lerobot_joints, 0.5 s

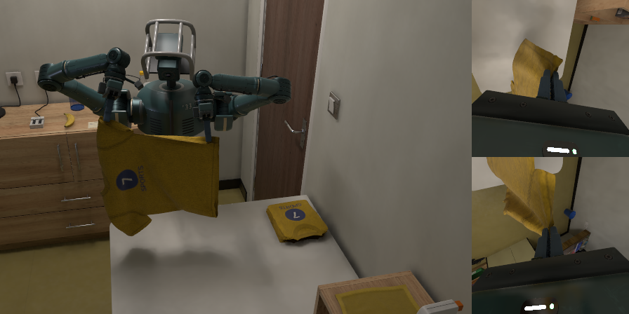R joints 146 43 -95 108 -77 105 -44, 401 -205 1347, 57 -20 -80, 81 30 50, 3. L joints 131 39 -87 117 -78 100 -11, 392 137 1258, 49 9 -87, 87 -1 49, 3. Torso joints 432. Base. Camera 1883 73 2077, -85 9 -51, 9 100 3
{"right_j1.pos": 146.5, "right_j2.pos": 43.1, "right_j3.pos": -94.7, "right_j4.pos": 107.9, "right_j5.pos": -77.2, "right_j6.pos": 105.0, "right_j7.pos": -43.7, "right_grip.pos": 3, "left_j1.pos": 130.9, "left_j2.pos": 38.9, "left_j3.pos": -86.5, "left_j4.pos": 117.3, "left_j5.pos": -78.0, "left_j6.pos": 100.2, "left_j7.pos": -11.2, "left_grip.pos": 3, "t1.pos": 432.1, "forward.pos": 0.0, "left.pos": 0.0, "turn_left.pos": 0.0}

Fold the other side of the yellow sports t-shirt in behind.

{"right_j1.pos": 146.5, "right_j2.pos": 43.1, "right_j3.pos": -94.7, "right_j4.pos": 107.9, "right_j5.pos": -77.3, "right_j6.pos": 105.0, "right_j7.pos": -43.8, "right_grip.pos": 0, "left_j1.pos": 130.9, "left_j2.pos": 38.9, "left_j3.pos": -86.5, "left_j4.pos": 117.3, "left_j5.pos": -78.0, "left_j6.pos": 100.2, "left_j7.pos": -11.2, "left_grip.pos": 0, "t1.pos": 432.2, "forward.pos": -0.2, "left.pos": 0.0, "turn_left.pos": 0.0}
